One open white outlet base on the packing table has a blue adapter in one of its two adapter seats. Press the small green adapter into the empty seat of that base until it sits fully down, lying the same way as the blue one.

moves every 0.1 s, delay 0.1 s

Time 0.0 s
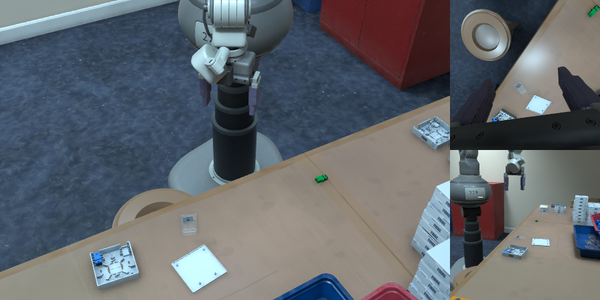C544 R502673466500600500596500470094e503551521

hold
R505501501499502499500
R513504501497505499500
R529509502492514495500
R545515503486525491500
R554518503482534486500
R554519503481538483500
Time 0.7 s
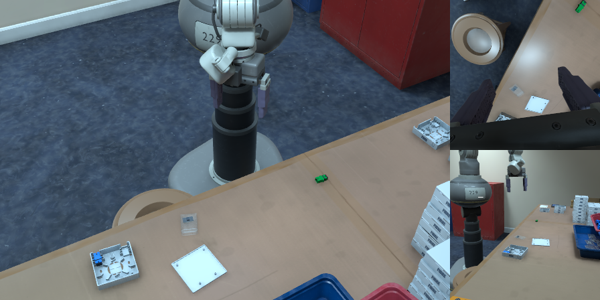C544 R510676466504600492590493458094e506550522

R548518501482539480500
R543517501484539478500
R539515500486539475500
R537513500488538473493e442539477
R535511499491538470500e442548476
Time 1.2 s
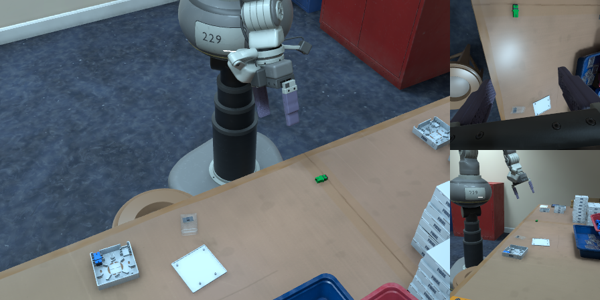C544 R531684467518590461547457423094e498554518

R533511499493537469485e448558475
R532511499497537468500
R530512498502537469485
R529512498507536469500
R527513498510536470489
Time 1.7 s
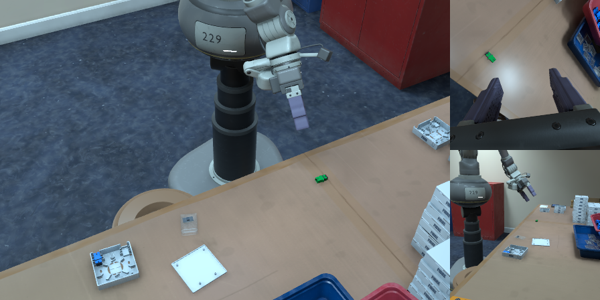C544 R545689467527577442478446419069e479576508

R525513498512536470500
R522513498512536470495
R519511499511533473500
R514510499510528477500
R510507500507520483500
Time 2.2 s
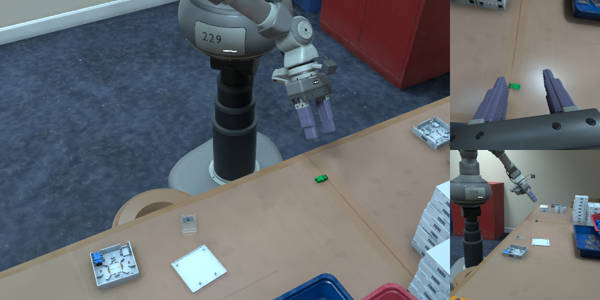C544 R556696466528575440419485444053e471603503

R506505500505513488500
R503502500502507493500
hold
hold
R501500500500500500500
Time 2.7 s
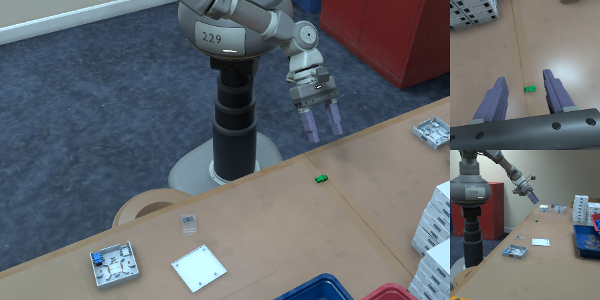C544 R558697466528575440410500457053e469609503

hold
hold
hold
R500502501
R500508501e500509500
R500517501e500518500
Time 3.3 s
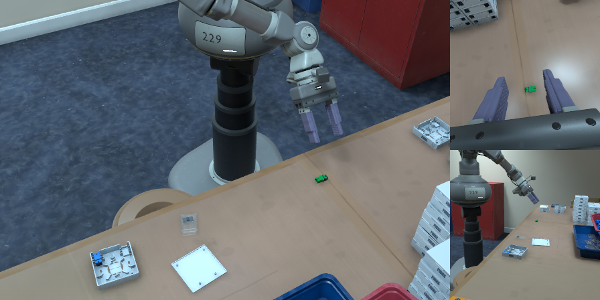C544 R558698466528575440410500457053e469609503

R500526500e500526500
R500529500e500529500
R500530500e500530500
R500529500e500530500
R500528500e500528500
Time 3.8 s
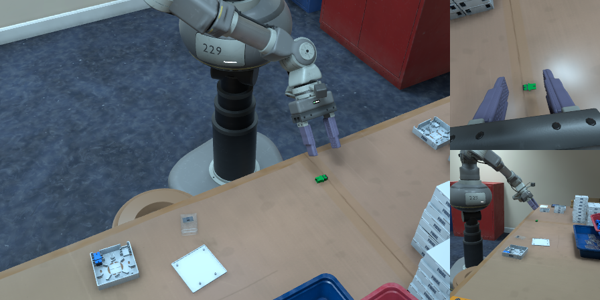C544 R558709466528575440410500457053e469620503

R500526500e500527500
R500522500e499522501
R500514500e499516501
Re499508501
R500501500e500501500
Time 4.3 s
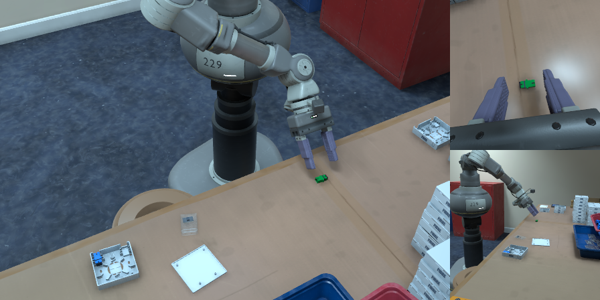C544 R558719466528575440410500457053e469630503

hold
hold
hold
hold
R502502498500501500500
R503506495500501500492
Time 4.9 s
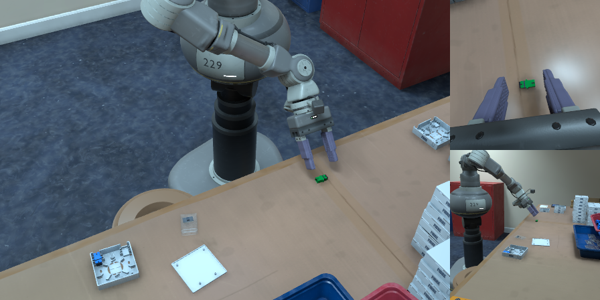C544 R558719466528575440410500457053e469631503

R504513493500503500500
R504518492500503500491
R503519495
R502517497
R500512500
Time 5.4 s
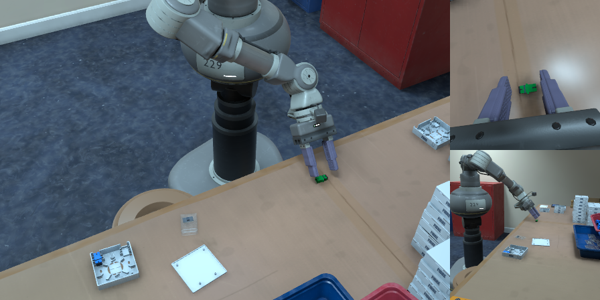C544 R560725463526575440408500460044e472637501

R500508500
hold
hold
hold
R499499500500500500477
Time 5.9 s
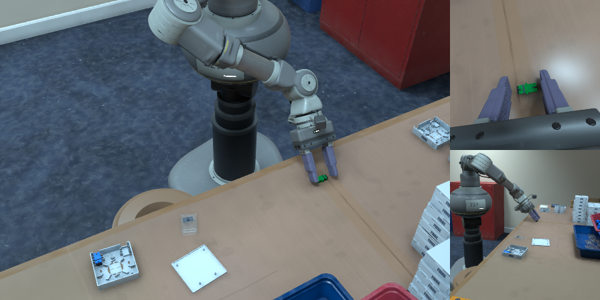C544 R560728463526575439408500460044e472638501

R499498500
hold
hold
hold
hold
hold
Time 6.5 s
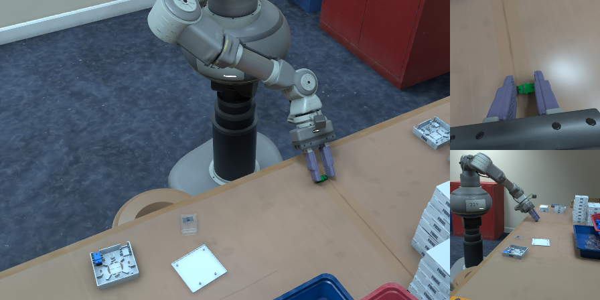C544 R559727463526575440408500460029e472638502

hold
R499494500500500500490
R496487499500501500500
R485478495500504500500
R472472489500509500500
R456472482500515500500
R444475477500521500500
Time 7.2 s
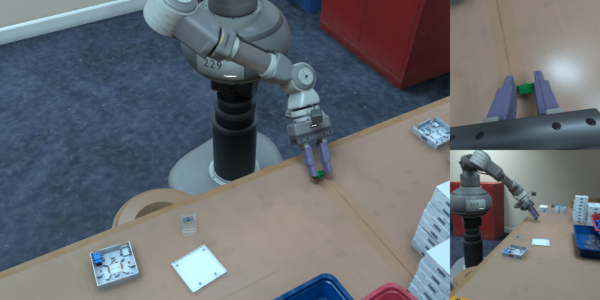C544 R555721462524575439407500464029e469633503

R436481473500525500500
R432485472500527501500
R431489472500527501500e476494515
R431492472499527501500e480497513
R431495472499527500500e482500512
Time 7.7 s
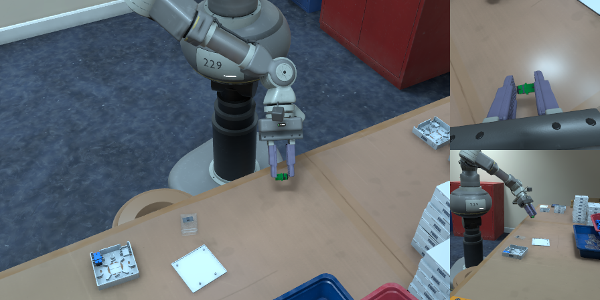C544 R529713450502575434400500498029e458625509

R431496471499527500500e486499510
R432497471500527500500e489500508
R432498471500527501500e493502505
R433500471500527501500e495506503
R433501471500526501500
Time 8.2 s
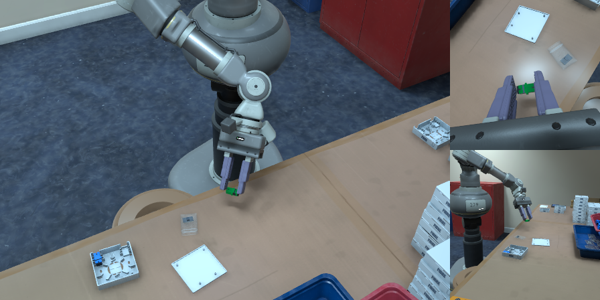C544 R500711438476575439407501537029e452625513

R433502471500526500500
R434503472500527500500
R435505472500527500500
R436506471500527501500
R436509470499527501500
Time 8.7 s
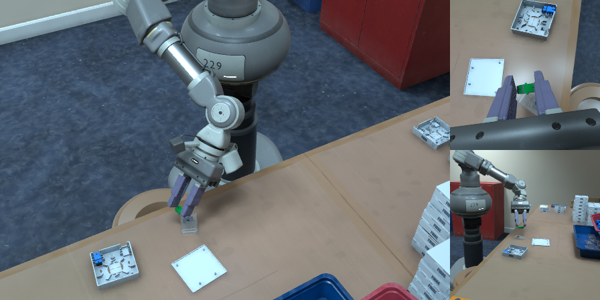C544 R471713425454576453429500570029e452630512

R439512471499526501500
R447515476499524501500
R458516481499519501500
R474516488499512501500
R486513494
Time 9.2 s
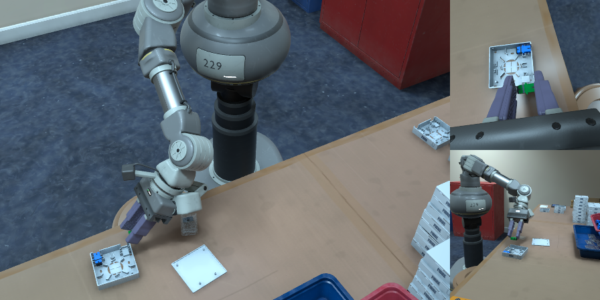C544 R446718413440576474460500592029e464642505

R496509498
hold
hold
hold
hold
